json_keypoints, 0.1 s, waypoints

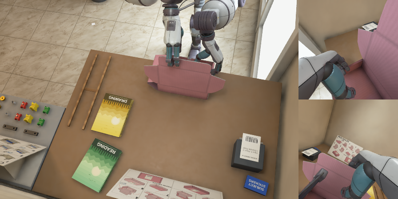R 771 125 1091, 20 15 -97, 98 5 21, 60, tips 21 18 153, 30 98 155, 5 98 155. L 697 236 906, 31 -36 -88, -8 -93 35, 57, tips 21 -18 153, 30 -99 154, 7 -92 153. Base. Camera 1433 286 2087, -39 -20 -90, -28 96 -8
{"right": {"points": [747.2, 107.2, 1207.6, 731.8, 123.2, 1083.1, 810.1, 127.1, 1099.7], "thumb": [21.3, 17.6, 153.0], "index": [29.9, 98.0, 154.7], "middle": [5.4, 98.2, 154.7]}, "left": {"points": [660.1, 279.0, 1011.8, 694.2, 200.3, 919.5, 700.7, 272.1, 892.7], "thumb": [21.5, -18.0, 153.0], "index": [29.8, -98.5, 154.2], "middle": [7.1, -92.2, 153.3]}, "base": [0.0, 0.0, 0.000]}

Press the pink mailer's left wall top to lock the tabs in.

{"right": {"points": [752.1, 108.5, 1214.8, 736.4, 124.8, 1090.3, 814.9, 128.7, 1106.8], "thumb": [21.4, 17.3, 153.1], "index": [29.9, 97.8, 154.7], "middle": [5.5, 98.8, 154.7]}, "left": {"points": [659.5, 283.9, 989.5, 693.9, 193.3, 905.4, 702.1, 276.2, 868.7], "thumb": [21.3, -17.9, 152.8], "index": [29.3, -98.1, 154.3], "middle": [-1.5, -123.0, 156.6]}, "base": [-0.4, -0.3, 0.001]}
